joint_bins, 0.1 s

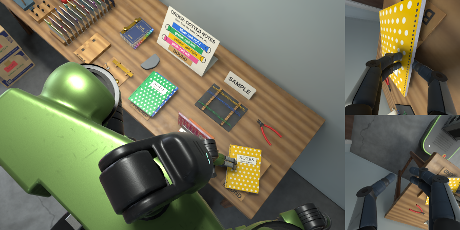R joints 32 -17 115 -17 -61 -153, 348 -423 163, 0 0 -100, -56 83 0, 30, tips 0 -24 146, 12 23 146, -12 23 147. L joints -41 -7 79 4 -62 -21, 376 -96 35, 39 -68 -63, -32 54 -78, 11, tips 0 20 144, 12 -8 147, -12 -8 146. Torso joints 826. Base. Camera 31 -53 1336, 26 23 -94, 65 -76 -1

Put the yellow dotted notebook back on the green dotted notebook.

128 128 128 128 128 128 61 128 128 128 128 128 128 128 128 128 128 128 128 128 128 128 0 128 128 128 128 128 128 128 128 128 128 128 128 128
